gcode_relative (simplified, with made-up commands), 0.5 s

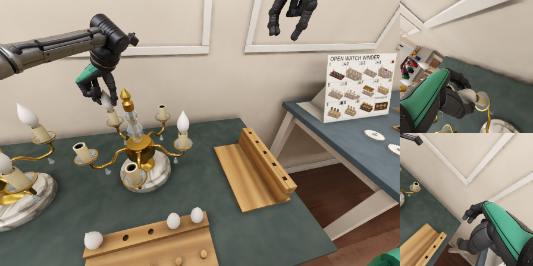R 537 -330 464, 1 1 -100, 98 20 1, 44, tips 15 17 124, 24 76 125, 6 76 125, -10 40 66, -21 39 60. L 681 148 248, -2 -2 -100, -52 -86 3, 31, tips 15 -24 125, 24 -70 126, 7 -70 125, -10 -40 66, -22 -39 59. Base. Head -14 32. Camera 154 -22 519, 73 -21 -65, -24 -97 4

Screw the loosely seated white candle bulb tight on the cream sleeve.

T1 G91 G1 X0.0 Y0.0 Z0.0 A0.0 B0.0 C0.0 S44.3
T2 G91 G1 X-0.1 Y-0.2 Z-0.6 A-1.3 B-0.7 C-44.7 S13.1
T2 M100 (thumb) 1.2 -13.0 -4.1
T2 M100 (index) -1.2 6.2 -2.2
T2 M100 (middle) 0.0 6.6 -3.1
T2 M100 (ring) 0.0 0.0 -4.3
T2 M100 (little) 1.0 0.0 -3.3
